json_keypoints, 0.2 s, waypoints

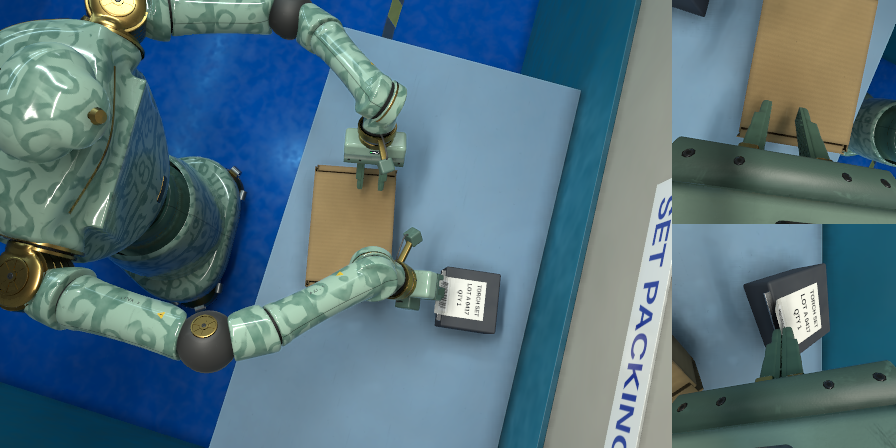R 771 -101 104, 64 4 -77, 76 5 64, 0. L 600 80 128, 5 -46 -89, -99 -13 1, 30. Base. Camera 608 -219 1241, -5 18 -98, 98 21 -1
{"right": {"points": [693.7, -106.6, 196.1, 762.9, -102.0, 97.7, 778.2, -100.9, 110.5]}, "left": {"points": [593.8, 135.4, 233.9, 575.7, 77.0, 127.7, 625.0, 83.3, 127.4]}, "base": [0.0, 0.0, 0.000]}

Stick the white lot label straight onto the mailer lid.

{"right": {"points": [693.6, -106.6, 219.7, 762.7, -102.2, 121.3, 778.0, -101.0, 134.1]}, "left": {"points": [593.8, 135.4, 234.0, 575.6, 77.0, 127.8, 625.0, 83.3, 127.5]}}
